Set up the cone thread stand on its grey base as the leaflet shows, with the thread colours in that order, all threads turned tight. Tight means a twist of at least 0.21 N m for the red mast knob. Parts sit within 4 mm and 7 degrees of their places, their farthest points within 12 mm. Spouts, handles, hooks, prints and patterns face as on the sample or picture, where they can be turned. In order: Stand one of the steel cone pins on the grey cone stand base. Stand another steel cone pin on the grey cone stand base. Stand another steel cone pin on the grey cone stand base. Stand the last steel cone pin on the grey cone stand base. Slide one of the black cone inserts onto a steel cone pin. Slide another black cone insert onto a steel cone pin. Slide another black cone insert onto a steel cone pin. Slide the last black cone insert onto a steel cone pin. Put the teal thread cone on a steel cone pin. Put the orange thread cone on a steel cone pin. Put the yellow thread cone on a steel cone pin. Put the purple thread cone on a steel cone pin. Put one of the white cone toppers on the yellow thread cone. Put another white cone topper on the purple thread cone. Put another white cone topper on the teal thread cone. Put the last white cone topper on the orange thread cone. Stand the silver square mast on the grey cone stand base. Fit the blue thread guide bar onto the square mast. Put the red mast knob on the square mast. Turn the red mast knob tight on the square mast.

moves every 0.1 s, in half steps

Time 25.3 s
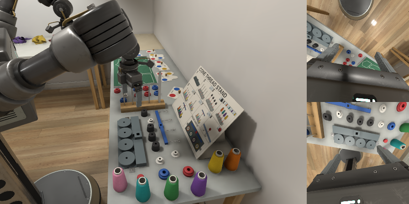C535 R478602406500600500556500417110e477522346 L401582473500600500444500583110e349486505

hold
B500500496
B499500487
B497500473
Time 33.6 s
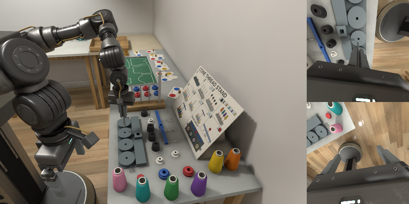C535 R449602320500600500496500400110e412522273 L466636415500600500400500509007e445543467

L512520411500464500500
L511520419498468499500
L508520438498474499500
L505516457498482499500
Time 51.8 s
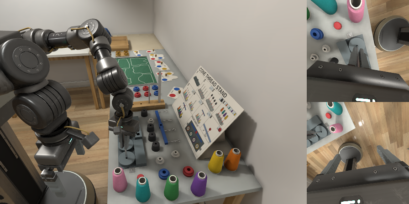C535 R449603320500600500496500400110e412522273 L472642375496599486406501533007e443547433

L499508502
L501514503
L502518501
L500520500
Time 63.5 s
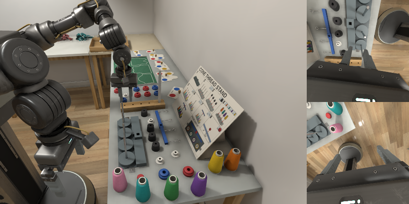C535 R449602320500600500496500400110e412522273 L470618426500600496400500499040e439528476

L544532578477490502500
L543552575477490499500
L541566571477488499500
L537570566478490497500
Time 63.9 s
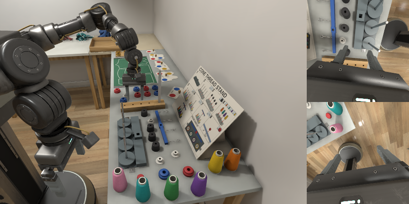C535 R449602320500600500496500400110e412522273 L479628441501598480400499492058e437539496

L535574562478490497500
L533576558478490497500
L534578554478488497500
L528574548479490495500
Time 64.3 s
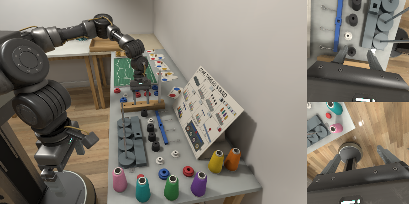C535 R449602320500600500496500400110e412522273 L486644453505594465401500485058e434553508

L521560536483492496500
L513542523488496497500
L506522509494498498500
hold
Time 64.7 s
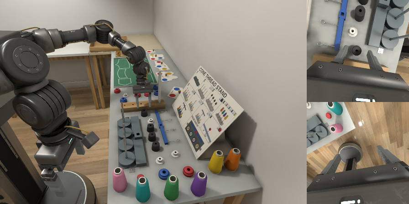C535 R449602320500600500496500400110e412522273 L488652457507591458402500482058e431561512

hold
hold
hold
L500514500
L500528500
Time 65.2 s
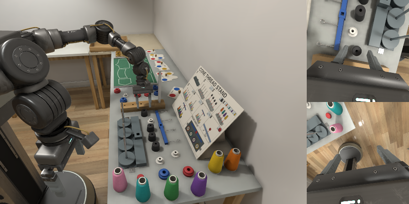C535 R449602320500600500496500400110e412522273 L488653457508591459402500482058e432562512

L500544500
L502548501
L500544500
L501532498
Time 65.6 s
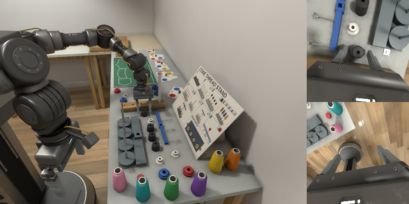C535 R449602320500600500496500400110e412522273 L488662457507591459402500482058e433567510

L500516500
hold
hold
L500500500500500500460
L500500500500500500460
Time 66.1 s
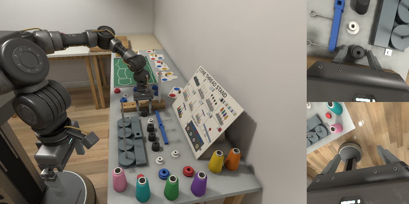C535 R449602320500600500496500400110e412522273 L488663457508591459402500482054e433569510

L498500499500500500460
L498500499500500500460
L500496500
L500480500
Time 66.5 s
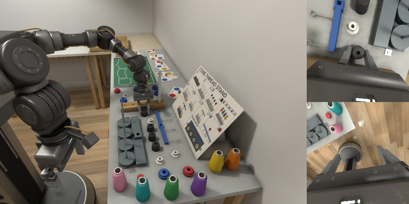C535 R449602320500600500496500400110e412522273 L488663457507591459402500482038e433569510

L498458499500498500500
L491432492500494500500e491454520
L479416481500490500500e483448525
L466408472500488500500e478442529
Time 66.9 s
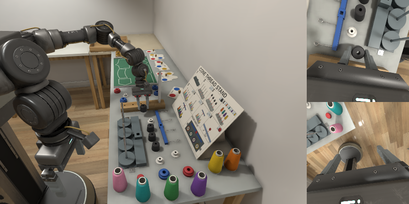C535 R449603320500600500496500400110e412522273 L487651456509591459402500478038e431561513

L456412465500486500500
L450416459499486502500
L446418454499486502500
L443422452499486502500
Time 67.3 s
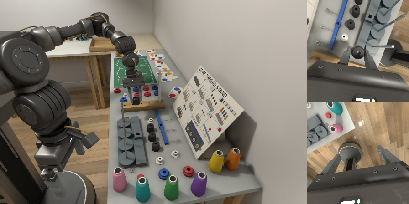C535 R449602320500600500496500400110e412522273 L477634448514590460405500468038e426552518

L440428450502486501500
L441440451502488501500
L445456453500488500500
L459486465499490502500
